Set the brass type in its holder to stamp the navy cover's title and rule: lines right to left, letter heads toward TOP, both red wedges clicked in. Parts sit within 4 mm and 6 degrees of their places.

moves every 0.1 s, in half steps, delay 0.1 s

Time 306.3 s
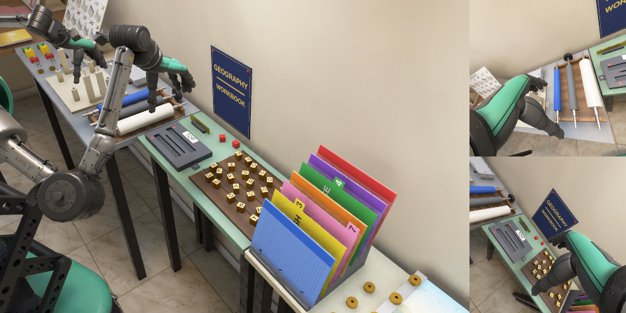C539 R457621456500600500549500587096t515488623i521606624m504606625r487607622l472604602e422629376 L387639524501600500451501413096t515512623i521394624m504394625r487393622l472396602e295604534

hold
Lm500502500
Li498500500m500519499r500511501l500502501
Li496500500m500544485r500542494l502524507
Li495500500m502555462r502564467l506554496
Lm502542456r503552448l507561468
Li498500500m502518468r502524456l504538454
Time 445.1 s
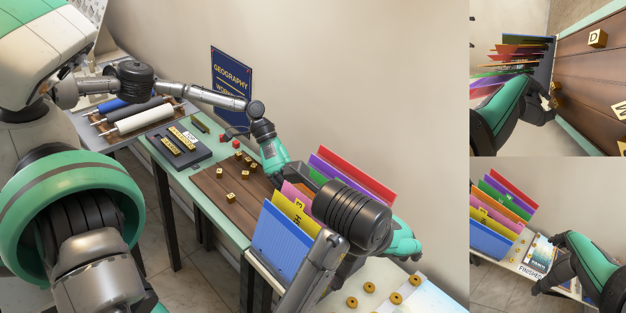C539 R549621334500600501582500557096t515488623i521606624m504606625r487607622l472604602e482629277 L535682439550587499501500600011t515472624i515435626m507457575r490460566l479461559e434621474

L500518500
L500514500t500498500i500503500
L500508500t500496500i500505500
Lt500495500i500506500
Lt500498500
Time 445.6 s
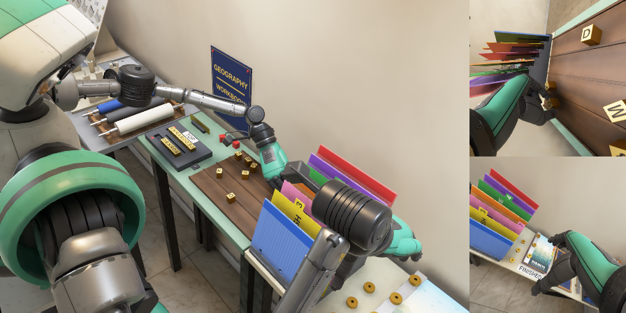C539 R549621334500600501582500557096t515488623i521606624m504606625r487607622l472604602e482629277 L535686439550587499501500600008t515470624i515437626m507457575r490460566l479461559e435623473

Lt501495498i501506498m500500499r500500499
Lt501490497i502511496m500500497r500500497l500500498
Lt501485495i502514495
L500490500m500500497r500500497l501500497
L498480500t501485496m500500497r500500497
L496464502500502500500m500500497l501499498
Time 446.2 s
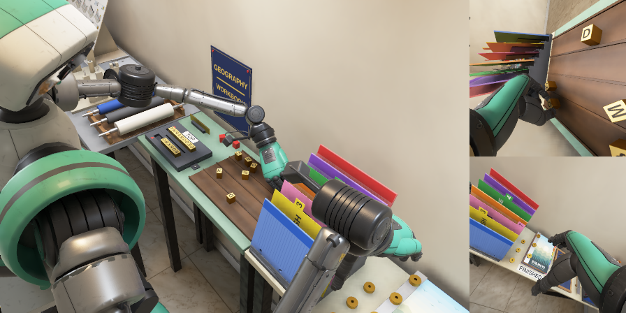C539 R549621334500600501582500557096t515488623i521606624m504606625r487607622l472604602e482629277 L535686439550587499501500600006t515469624i515439625m507456572r490460563l479461557e435623473

L488456507500504500500m500500497r500500497l500500498e489474521
L471452520500508500500e476470534
L450460534500512500500m500500497r500499497l500500498
L427472551500520500500
L410486562500526500500i502514495m500500497r500499498l500499498
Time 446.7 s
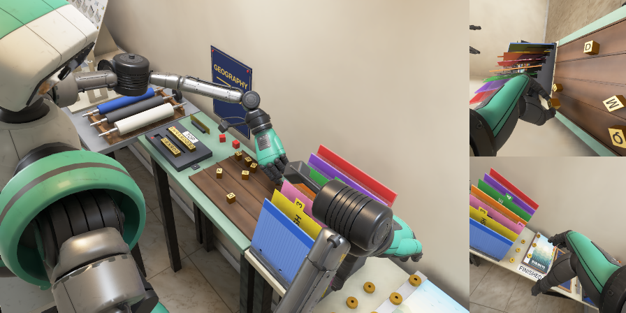C539 R549621334500600501582500557096t515488623i521606624m504606625r487607622l472604602e482629277 L530676442550587497506500600006t515469624i515439625m507456568r490460559l479460554e430618479

L397496571498528502500e425496549
L393498574498530502500m500500497r500499498l500499498e425494545
L391498574500532502500e426496537
L391500574500532500500e428498531
L391500574500532500500m500499499r499498499l500499499e430492527
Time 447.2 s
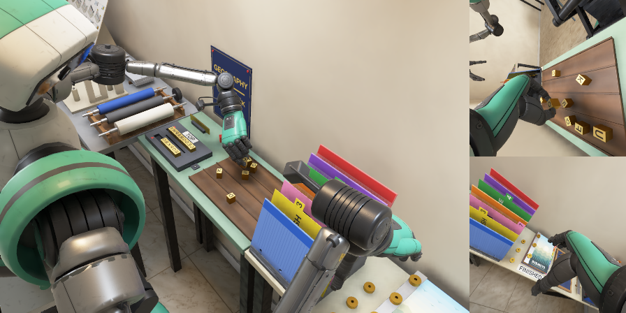C539 R549621334500600501582500557096t515488623i521606624m504606625r487607622l472604602e482629277 L505674459548587485530500595006t515469624i515439625m507456564r490458556l478459551e411617491

L391500576498530502500e433490523
L391500576498530502500e439490518
L393500576500532502500e441488512
L391500574500532502500e445490510
L391500574500532502500e448488508
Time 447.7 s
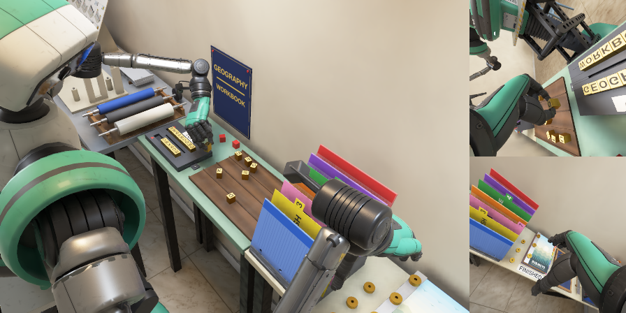C539 R549621334500600501582500557096t515488623i521606624m504606625r487607622l472604602e482629277 L478674477543586473554499584007t515469624i515439625m507455563r489457556l478458550e394614497

L391500574500530502500
L393500574500530502500
L401506569500528502500
L414514560500526502500
L439520542500518502500
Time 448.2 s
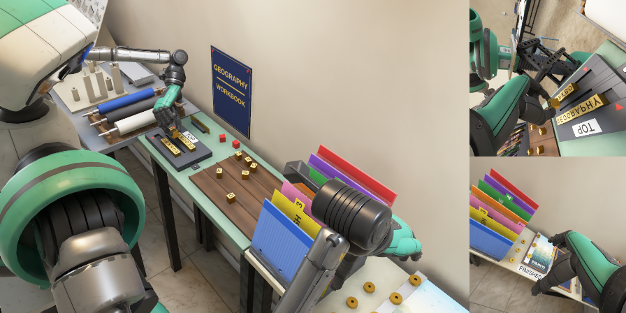C539 R549621334500600501582500557096t515488623i521606624m504606625r487607622l472604602e482629277 L451674495534587464573499568007t515469624i515439625m507455563r489457556l478458550e381612498

L464524525500512502500e490526495
L477524516500510502500e493554488
L483524511e493564484
L488522507e497552486
L496514502e497530490
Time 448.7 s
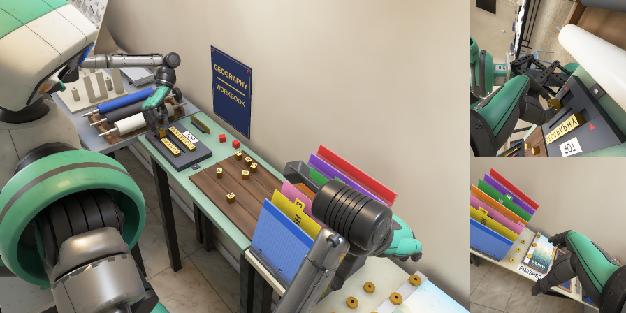C539 R549621334500600501582500557096t515488623i521606624m504606625r487607622l472604602e482629277 L441679502529587460581500559007t515469624i515439625m507455563r489457556l478458550e377620496

L500506500
hold
hold
L503502492504498500500
L505506488506496502500
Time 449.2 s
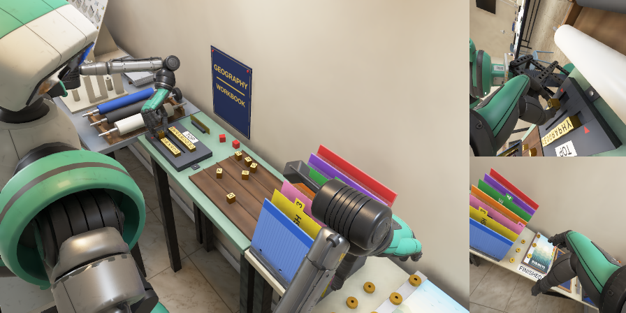C539 R549621334500600501582500557096t515488623i521606624m504606625r487607622l472604602e482629277 L440682502529587460581500559007t515469624i515439625m507455563r489457556l478458550e377624495

L503506490504496502500
L500506496
L500508500
L500510500
L502512498
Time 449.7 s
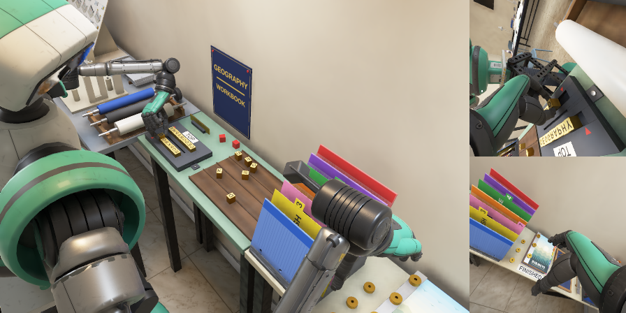C539 R549621334500600501582500557096t515488623i521606624m504606625r487607622l472604602e482629277 L441683501529588463579499561007t515469624i515439625m507455563r489457556l478458550e377625495

L502512496
hold
hold
hold
L500500500t501492498i501507498
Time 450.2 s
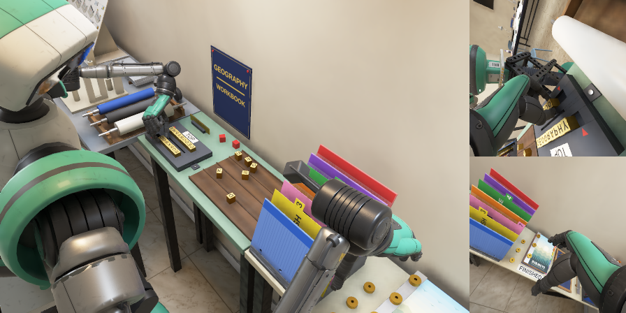C539 R549621334500600501582500557096t515488623i521606624m504606625r487607622l472604602e482629277 L441686500529588463579499561007t515469624i515439625m507455563r489457556l478458550e377626495

Lt499500500i500501500
Lt500501500i500499500
Lt500502500i500499500
Lt500502500i500498500
Lt500502500i500497500
Lt500503500i499496500
Lt500502500
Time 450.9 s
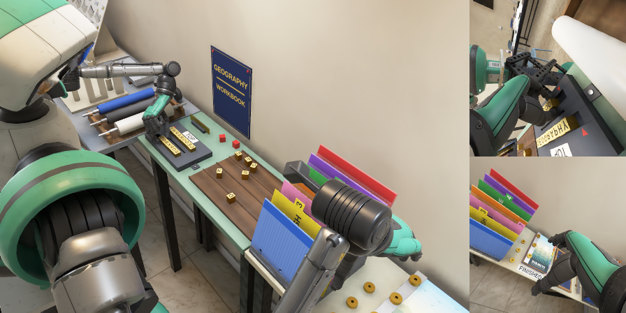C539 R549621334500600501582500557096t515488623i521606624m504606625r487607622l472604602e482629277 L441686500529588463579499561011t515472624i515437626m507455563r489457556l478458550e377626495

Li500498500
Lm500500502r500501501l500501501
L500494500m500501505r500501502
L500486500
L504474498502498500500t501496499i500504499m499501509r500502509l501502508
